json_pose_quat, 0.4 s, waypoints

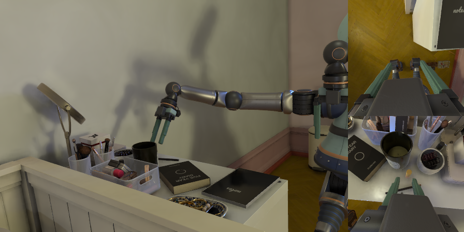R 473 -674 91, 57 1 -82, 2 -100 0, 34. L 410 -33 168, 0 0 -100, 0 -100 0, 80. Camera 1313 174 440, -73 -65 -21, -65 76 -9
{"right": {"position": [0.473, -0.674, 0.091], "rotation": [0.002, -0.955, -0.008, -0.296], "gripper": 0.034}, "left": {"position": [0.410, -0.033, 0.168], "rotation": [0.001, 1.000, 0.001, 0.000], "gripper": 0.080}}

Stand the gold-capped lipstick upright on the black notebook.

{"right": {"position": [0.473, -0.682, 0.090], "rotation": [-0.001, -0.953, -0.011, -0.302]}}
